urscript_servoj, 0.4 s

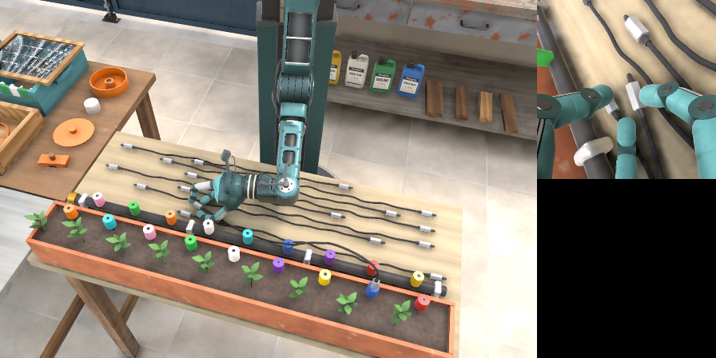R joints 6 16 57 -89 -91 -73, 416 -258 24, -9 -76 -65, 7 64 -76, 29, tips 0 -23 153, 19 11 152, -20 11 153. Torso joints 715. Base. Camera 1106 -78 982, -63 0 -78, 0 100 0
servoj([0.1054, 0.2748, 0.9925, -1.5612, -1.5805, -1.2727])
rq_move(205)
set_thumb([0.000, -0.023, 0.153])
set_index([0.019, 0.011, 0.152])
set_middle([-0.020, 0.011, 0.153])
set_torso([0.715])
set_base([0.000, 0.000, 0.0000])

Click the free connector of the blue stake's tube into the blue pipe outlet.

servoj([0.1140, 0.3323, 0.8779, -1.5368, -1.6293, -1.2032])
rq_move(204)
set_thumb([0.000, -0.022, 0.152])
set_index([0.020, 0.012, 0.153])
set_middle([-0.020, 0.011, 0.152])
set_base([0.000, 0.000, 0.0003])
